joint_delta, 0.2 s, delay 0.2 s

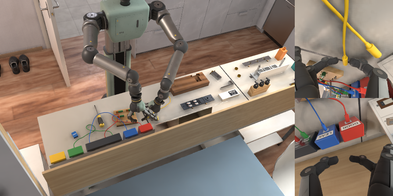R joints 95 23 -98 67 -69 -9 58, 745 -163 202, 39 1 -92, 23 97 11, 25, tips 0 -22 129, 23 100 132, 0 20 131, -23 101 130. L joints 80 9 -110 60 -48 16 -21, 610 -28 8, -2 -38 -92, 97 21 -10, 25, tips 0 22 129, 23 -102 129, 0 -20 131, -23 -103 129. Torso joints 848. Base. Camera 1567 -581 1558, -56 31 -77, 40 91 7

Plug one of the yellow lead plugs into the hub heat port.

R500499500499500500499501t500500500i500504496m500500500r500502499 L496499498495503500497499t500500501i500500500m500500500r500499500 B500500500
